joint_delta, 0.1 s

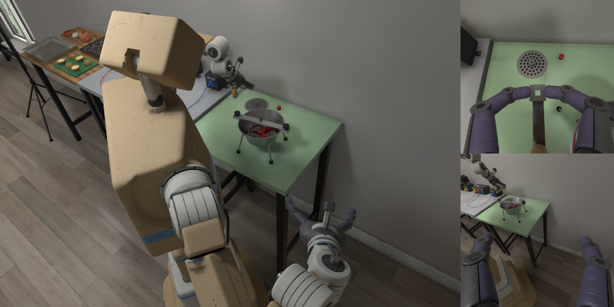R joints -4 57 54 133 -84 34 172, 301 -301 388, 44 80 -41, 84 -53 -12, 126, tips 0 -74 146, 0 74 147. L joints 96 74 -108 118 -71 -42 -103, 406 519 198, 49 38 -78, 61 -79 -1, 16, tips 0 17 129, 0 -16 130. Torso joints 618. Base. Camera 16 -693 1046, 16 69 -70, 94 -32 -10

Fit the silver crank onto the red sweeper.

R501501501500500501502500 L537455450570499493539485t500483489i500527482 T499 B500500500
